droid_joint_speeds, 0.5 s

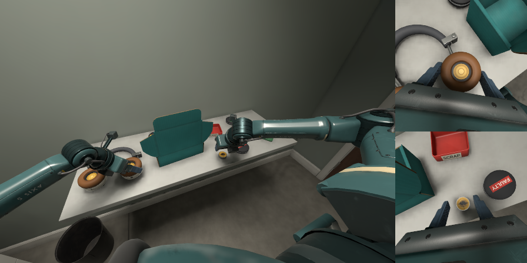R joints 79 70 -96 120 -131 66 73, 474 -319 59, 49 -10 -86, -21 -98 0, 56. L joints 63 36 -73 96 -118 63 12, 541 82 45, 35 -36 -86, -72 -70 -1, 87. Torso joints 358. Base. Head -23 38. Camera 109 -34 498, 73 -31 -61, -39 -92 0

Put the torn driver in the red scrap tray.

[0.00, 0.00, 0.00, 0.00, 0.00, 0.00, 0.00, 0.49, 0.00, 0.00, 0.00, 0.00, 0.00, 0.00, 0.00, 0.00, 0.000, 0.000, 0.000, 0.000, 0.00, 0.00]
